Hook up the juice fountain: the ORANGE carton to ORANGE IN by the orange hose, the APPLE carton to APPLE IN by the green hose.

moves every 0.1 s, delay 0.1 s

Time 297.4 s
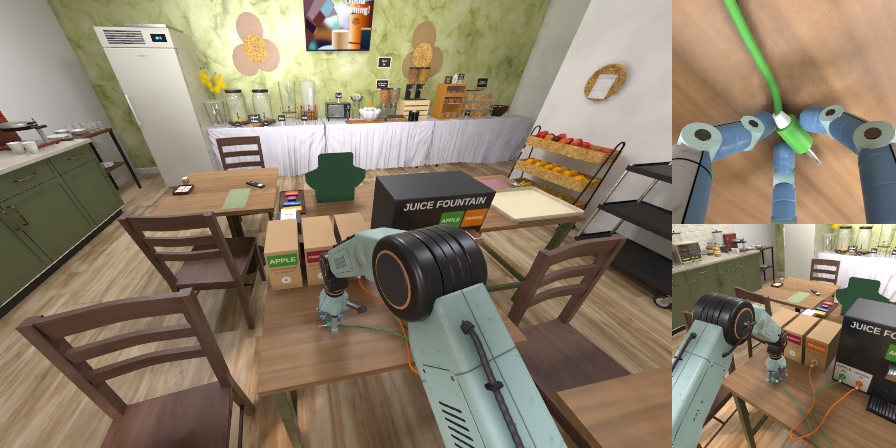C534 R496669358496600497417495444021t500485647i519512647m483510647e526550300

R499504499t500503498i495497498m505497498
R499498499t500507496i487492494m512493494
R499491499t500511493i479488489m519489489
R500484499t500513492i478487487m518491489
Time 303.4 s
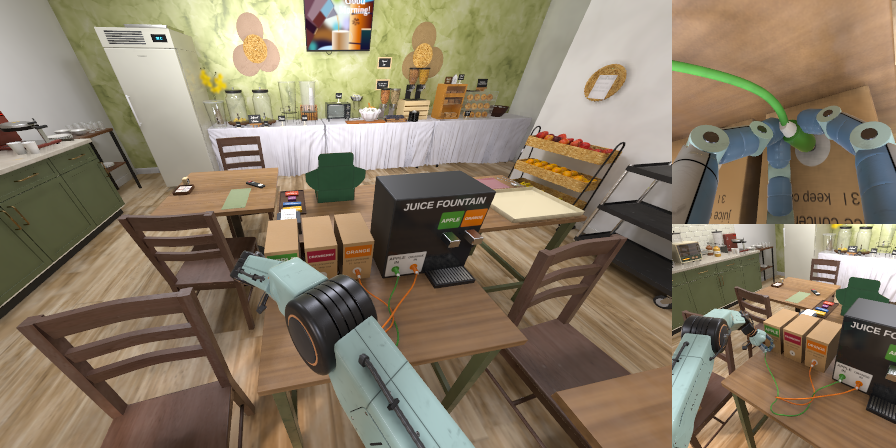C534 R456660385524584548434478571007t500492644i517510646m492499642e497573297

R502500510498500515500i464479470m528489477
R501501510498500518500
R501501511498500519500
R501501512498500516500
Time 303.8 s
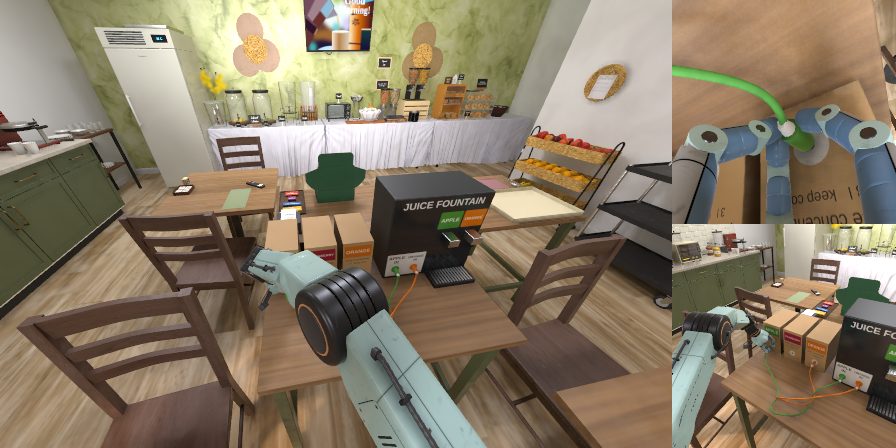C534 R455660386504589545440466573008t500491644i518508646m493498641e504565299

R499501511500500504500
R498500509502500492500
R497501509503500486500
R497500508503501486500
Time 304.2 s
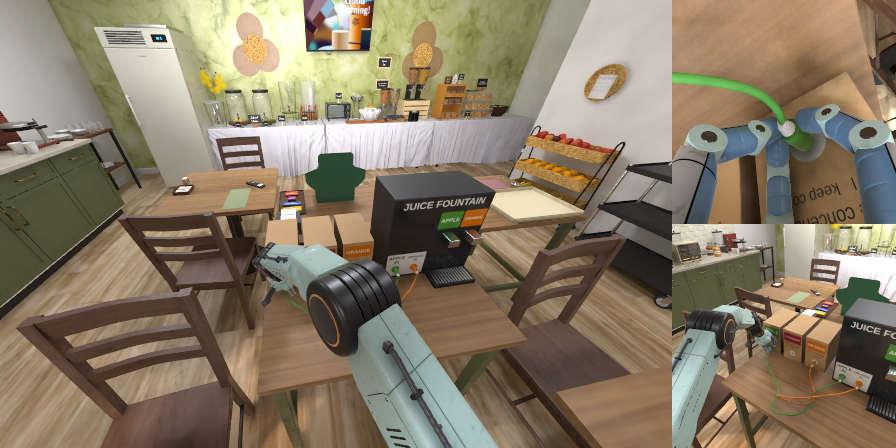C534 R455660388504589545440466573008t500491644i518508646m493498641e502569299

R499500507503501491500
hold
hold
R501500503
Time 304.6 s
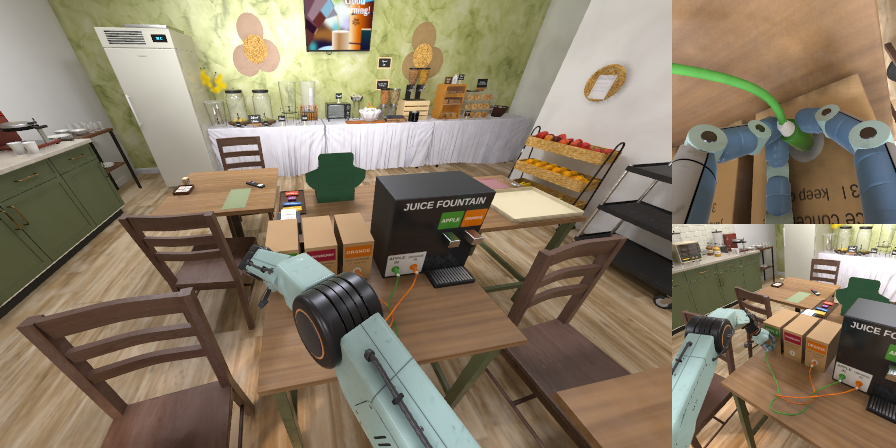C534 R455659388513587547437471572008t500491644i518508646m493498641e500572299

R501500500
R501500499
R502500498
R502500498
